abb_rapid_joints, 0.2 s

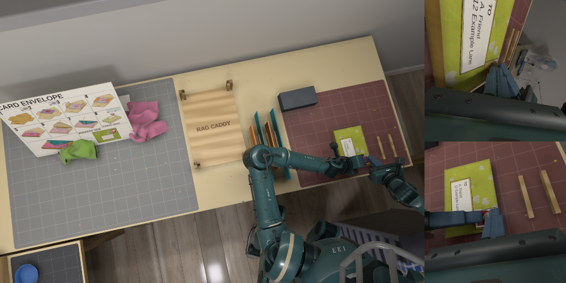R joints 69 44 -75 119 -132 66 46, 498 -78 835, 57 35 -74, 52 -85 0, 0. L joints 92 33 -109 113 35 -25 -32, 482 -45 840, 45 -72 -53, 28 -45 85, 0. Torso joints 263. Base. Camera 158 493 2092, 15 5 -99, 33 -95 0
T_ROB_R: MoveAbsJ [68.7,43.9,-75.2,119.4,-132.1,65.9,45.7], vmax, fine, tool0;
T_ROB_R: g_MoveTo 0.0;
T_ROB_L: MoveAbsJ [91.9,33.2,-109.0,112.7,35.3,-24.9,-31.9], vmax, fine, tool0;
T_ROB_L: g_MoveTo 0.0;
Set_torso [263.4];
Set_base [0.0,0.0,0.0];

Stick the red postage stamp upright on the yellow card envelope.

T_ROB_R: MoveAbsJ [68.3,43.8,-75.6,118.9,-132.5,65.8,45.7], vmax, fine, tool0;
T_ROB_R: g_MoveTo 0.9;
T_ROB_L: MoveAbsJ [92.0,33.3,-109.0,112.8,35.4,-24.7,-32.0], vmax, fine, tool0;
T_ROB_L: g_MoveTo 1.5;
Set_base [0.0,0.1,0.0];
